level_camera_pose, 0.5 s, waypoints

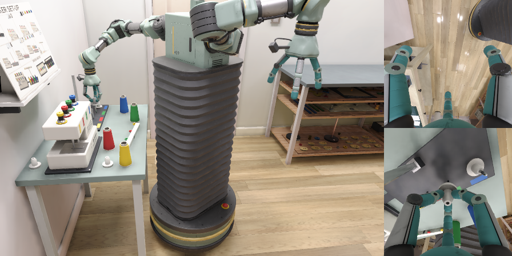R -545 597 1478, 4 100 -3, 80 -1 60, 17, tips 0 -17 146, 14 8 146, -13 8 147. L 318 255 790, 0 100 0, -67 0 74, 142, tips 0 82 147, 71 -41 147, -71 -41 147. Base. Camera 698, 2 46 89, 100 -3 0
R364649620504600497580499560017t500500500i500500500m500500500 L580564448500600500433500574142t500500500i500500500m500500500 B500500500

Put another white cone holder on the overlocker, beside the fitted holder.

R364660619504600497580499560001t500508497i493495497m509493495
